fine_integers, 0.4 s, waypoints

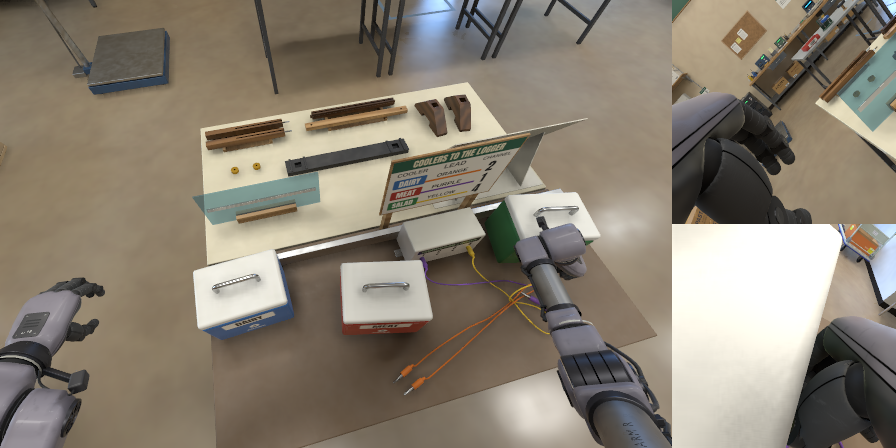R 383 -689 840, 4 6 -100, -24 -97 -7, 6, tips 14 37 124, 22 59 125, 5 57 124, -12 43 56, -28 40 51. L 488 395 1074, 38 8 -92, -92 17 -36, 40, tips 15 -19 124, 23 -75 126, 5 -74 125, -13 -75 122, -34 -75 110. Base. Head -15 60. Camera 223 -17 1659, 48 -13 -87, -26 -97 0
38301,-68851,84017,-30545,3708,-446,617,1445,3702,12386,2151,5910,12528,500,5730,12449,-1174,4256,5612,-2779,4041,5148,48750,39458,107411,-18073,21152,-2633,4023,1482,-1905,12430,2296,-7453,12561,500,-7404,12529,-1324,-7464,12177,-3397,-7522,10962,0,0,0,-2613,10477

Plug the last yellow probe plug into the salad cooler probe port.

40866,-69039,84393,-30554,3631,-604,0,2024,7478,10327,1951,3758,11577,500,3984,11502,-1173,4257,5558,-2779,4041,5049,48983,39449,107497,-18066,21142,-2659,4030,1508,-1933,12417,2318,-7388,12582,500,-7369,12483,-1357,-7428,12176,-3432,-7538,10955,8,0,1,-2613,10477
